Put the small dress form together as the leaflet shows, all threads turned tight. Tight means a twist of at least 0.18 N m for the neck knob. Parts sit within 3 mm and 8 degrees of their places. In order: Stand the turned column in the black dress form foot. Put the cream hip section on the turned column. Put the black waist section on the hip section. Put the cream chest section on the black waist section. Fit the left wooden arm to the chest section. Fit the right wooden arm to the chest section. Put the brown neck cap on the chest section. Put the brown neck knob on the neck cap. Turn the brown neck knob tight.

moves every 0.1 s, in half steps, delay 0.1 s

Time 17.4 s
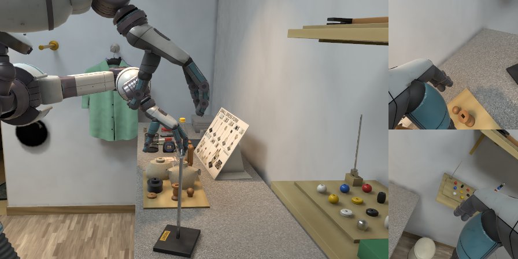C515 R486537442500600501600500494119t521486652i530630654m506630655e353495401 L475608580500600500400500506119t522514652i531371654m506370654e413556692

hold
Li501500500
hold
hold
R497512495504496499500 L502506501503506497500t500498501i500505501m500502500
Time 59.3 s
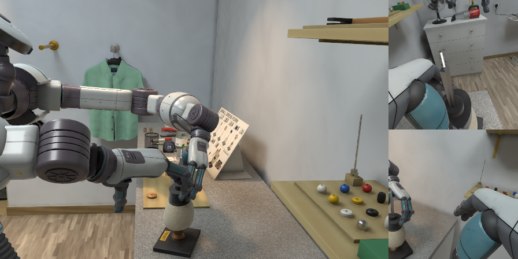C515 R480584428512584552591469529119t521486652i530630654m506630655e339551378 L494618511463592487467500594074t522490653i534392655m509399654e448574639

hold
L500500500i498511500m500510499
hold
Lt501483499i499509500m500508499
Lt500495500i500503500m500503499
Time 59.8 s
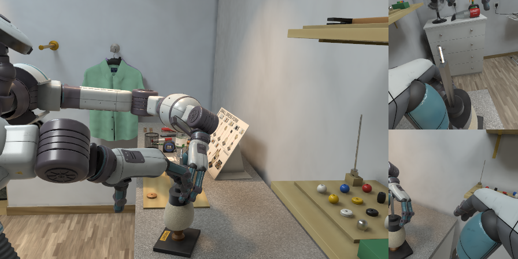C515 R480583428512584552591469529119t521486652i530630654m506630655e339551378 L494619511463592487467500594074t522490653i534391655m509399654e448574639

Lt500501500i501500500m500500499
Li500499500m500499500
Lt500501500i500499500m500499500
Li500499500m500499500
Lt500502500i500497500m500497500
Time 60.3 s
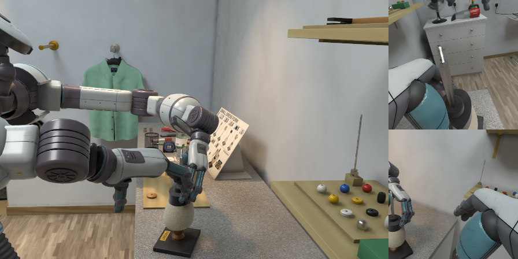C515 R480583428512584552591469529119t521486652i530630654m506630655e339551378 L494619511463592487467500594079t522493653i534390655m509398654e448574639

Lt500504500i500495500m500493500
Lm500492500
Lt500501500i499499500
Li499502500
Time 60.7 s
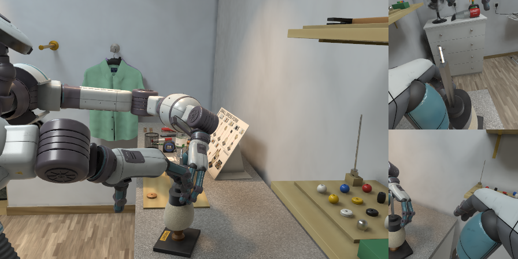C515 R480583428512584552591469529119t521486652i530630654m506630655e339551378 L494619511463592487467500594088t522496653i534385655m509391654e448574639

hold
Li500503500
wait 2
L506494502t500504500i500497500m500496500
L513484504t500507500i500493500m500493500
L525470508
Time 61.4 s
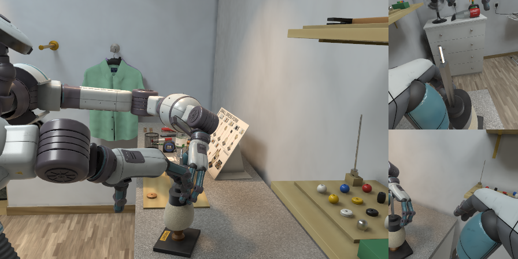C515 R480583428512584552591469529119t521486652i530630654m506630655e339551378 L494619511463592487467500594087t521496653i534388655m509388654e448574639

L533458515t500497500i500502500m500503500
L540450527t500491500i500509500m500509500
L537450543501502498500t500488500i500511500m500512500e496472511
L521470572502502492500t500489500i500511500m500512500e487478542
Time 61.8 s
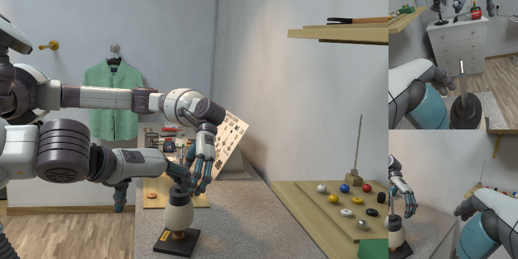C515 R480583428512584552591469529119t521486652i530630654m506630655e339551378 L501611515463592487467500594089t522497653i534387655m509388654e449571638

L501490595503504490500t500489500i500511500m500511500e473488573
L488508610504504489500t500490500i500511500m500510500e466502586
L486508611504504489500t500497500i500505500m500505500e459502590
L486510609504504489500t500498500i500504500m500503500e456502587
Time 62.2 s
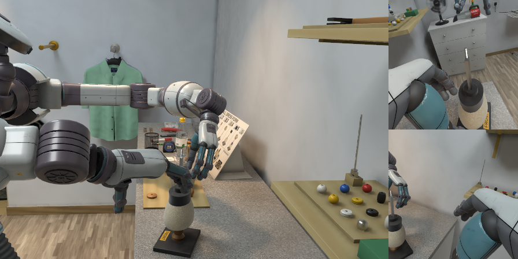C515 R480584428512584552591469529119t521486652i530630654m506630655e339551378 L503608532469594490469500595062t522484653i534401655m509401654e444569651

L487510607504506489500t500498500e456502580
L488512605505506491500t500497500e452502577
L487512607505504491500t500494500i500504500m500503500e449502574
L487510607503504490500t500499500i500501500m500501500e445502573
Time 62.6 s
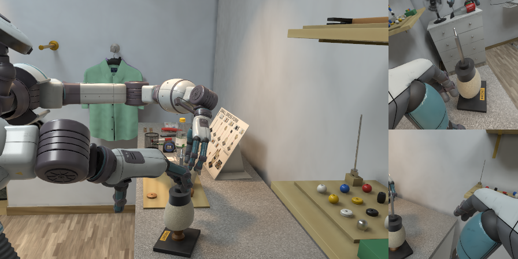C515 R480584428512584552591469529119t521486652i530630654m506630655e339551378 L500610555477597493472501596056t522481653i534404655m509404654e435569668

L486510609504504489500e444502570
L484512608506504489500t500501500i500498500m500499500e443502566
L487510607506504489500e440502563
L488508605503504490500e439500558
